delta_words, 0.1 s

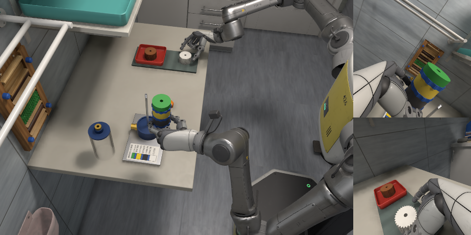R 80 981 1153, -60 70 -38, -52 1 85, 50, tips 11 6 134, 16 96 136, 7 47 80, -11 43 71. L -23 781 601, -36 38 85, 92 -2 40, 33, tips 13 -16 134, 17 -81 135, 7 -49 68, -11 -47 60. Camera 1033, 2 79 62, 100 -3 0

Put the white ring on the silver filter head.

R left 7 down 9 near 5 tipaway 0 close 5t501504500i500495500m500500500r500500500 L up 1 tipaway 0 close 15t499477496i502520496m500501501r500501501
